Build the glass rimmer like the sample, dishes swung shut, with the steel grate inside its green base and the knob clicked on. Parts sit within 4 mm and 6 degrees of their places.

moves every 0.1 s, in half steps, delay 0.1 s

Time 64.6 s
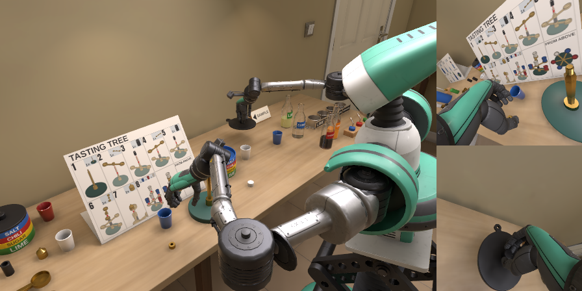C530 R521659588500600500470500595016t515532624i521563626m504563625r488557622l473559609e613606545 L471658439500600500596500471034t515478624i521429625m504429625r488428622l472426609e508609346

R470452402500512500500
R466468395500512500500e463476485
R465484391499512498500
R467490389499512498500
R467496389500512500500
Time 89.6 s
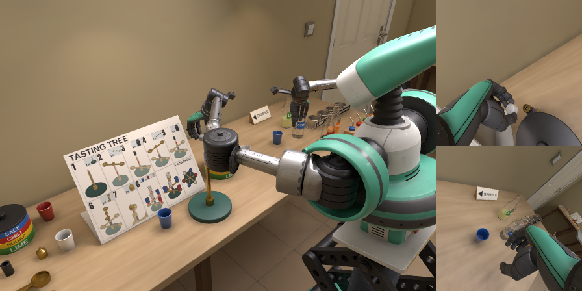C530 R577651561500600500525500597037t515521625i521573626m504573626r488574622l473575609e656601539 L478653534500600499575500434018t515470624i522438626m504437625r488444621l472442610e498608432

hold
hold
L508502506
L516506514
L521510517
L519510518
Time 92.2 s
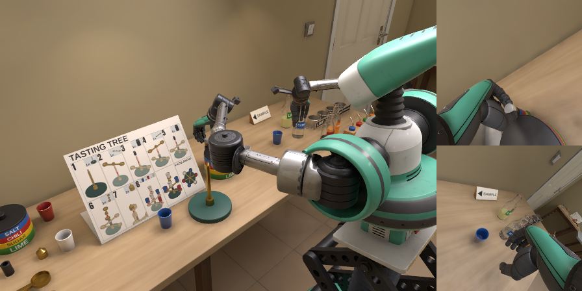C530 R577651561500600500525500597037t515521625i521573626m504573626r488574622l473575609e656601539 L483660539500600500575500434014t517468624i516438625m504438624r488444621l473443610e501612436

hold
hold
L498526499
L498524499t501469486i499520492m500508497
L498516499t500475490i499516494m500507498
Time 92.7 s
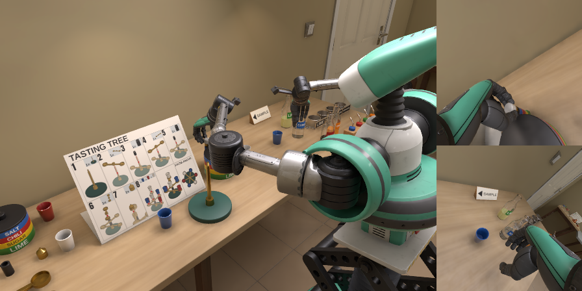C530 R577651561500600500525500597037t515521625i521573626m504573626r488574622l473575609e656601539 L483661538500600500575501434013t518467623i521439625m504438624r488444621l473443610e501612436

L498508499t499479493i499514496m500505499
L498500499t499482494i498512496
L498496499t499484495i499511496m501504499e499490498
L498494499t498486495i499511496m501504499
L498492499t498489497i499509498m501503500
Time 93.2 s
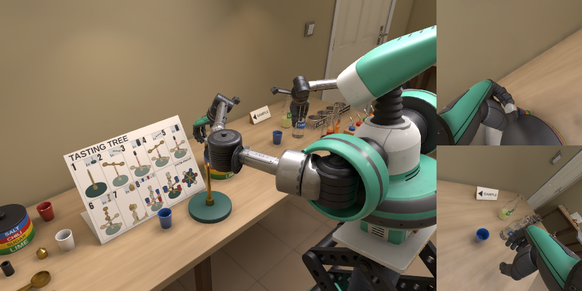C530 R577651562500600500525500597037t515521625i521573626m504573626r488574622l473575609e656601539 L483660538500600499575499434015t518468624i521439626m504438625r488444621l473443610e501611436

Lt498488496
Lm500503499
Lt498487496
hold
Lt499491498i500506498m500502500
Lt500497499i500502499m500501500
L499496498t500501500i500499500m500499500r500499500l500499500
Li500499500r500498500l500498500
Lt499501500i500498500m500498500r500497500l500497500
Lt499502500i500498500m500497500r500497500l500497500
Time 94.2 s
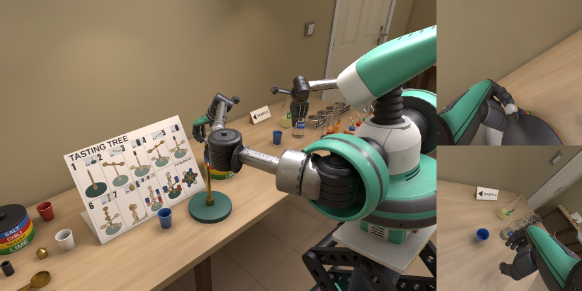C530 R577651561500600500525500597037t515521625i521573626m504573626r488574622l473575609e656601539 L483660538500600499575499434019t519471625i521437626m504436625r488443621l473441610e501610436

Lt499505500i499493500m500494500r500493500l500493500
Lt498510499i500489499m500491500r500485500l499486500
L502496499t498507500i500492499
L502484499t498503500m500497500l500491499
L500468500t498500500
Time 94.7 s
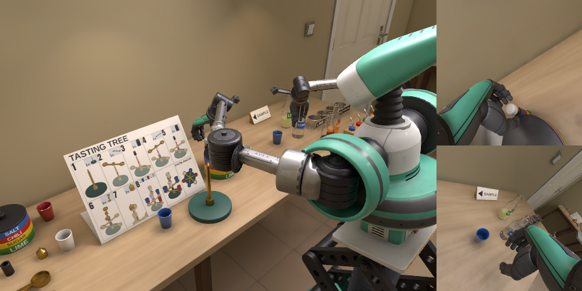C530 R577651561500600500525500597037t515521625i521573626m504573626r488574622l473575609e656601539 L483659538500600499575499434038t517480624i521426626m504427625r488428621l472427610e501610436

L500442500
L502418499
L501400498
L501392498i500501500e509448502
L502394499
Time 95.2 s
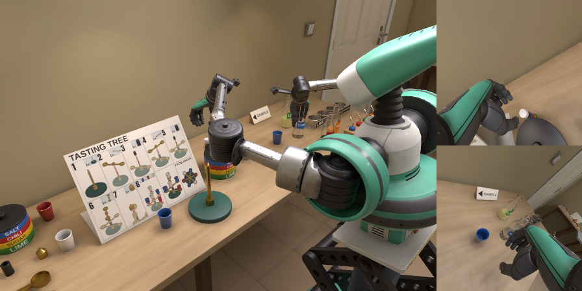C530 R577651561500600500525500597037t515521625i521573626m504573626r488574622l473575609e656601539 L483639538500600499575499434038t515480624i521426625m504427625r488427621l472424609e501603437

L502406499502500501500
L499434498
L498460499
L500482500
hold
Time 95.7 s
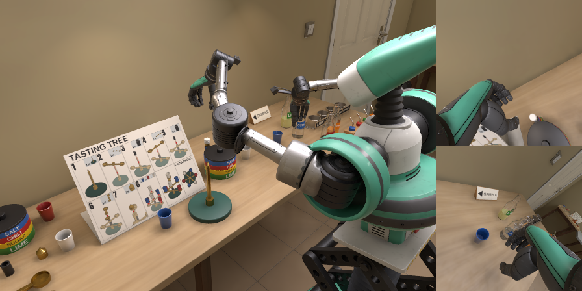C530 R577651561500600500525500597037t515521625i521573626m504573626r488574622l473575609e656601539 L483620538500600500575500434038t515480624i521427625m504427625r488427621l472424609e504594438

hold
hold
hold
hold
hold
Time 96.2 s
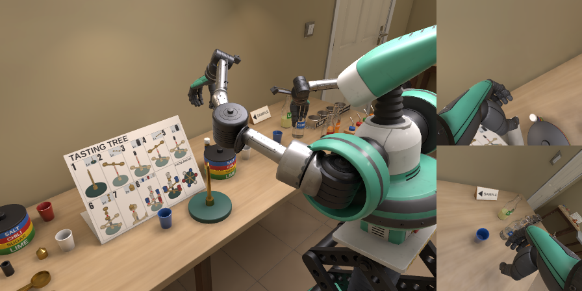C530 R577651561500600500525500597037t515521625i521573626m504573626r488574622l473575609e656601539 L483620538500600500575500434038t515480624i521427625m504427625r488427621l472424609e504593439

hold
hold
hold
hold
hold
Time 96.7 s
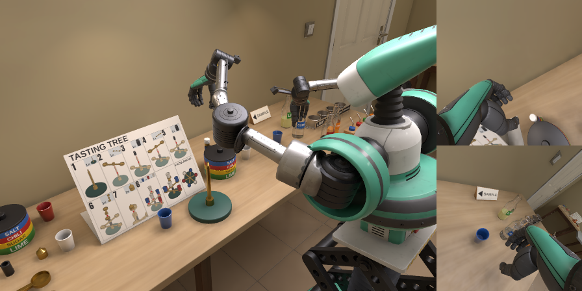C530 R577651561500600500525500597037t515521625i521573626m504573626r488574622l473575609e656601539 L483620538500600500575500434038t515480624i521427625m504427625r488427621l472424609e504593439

done
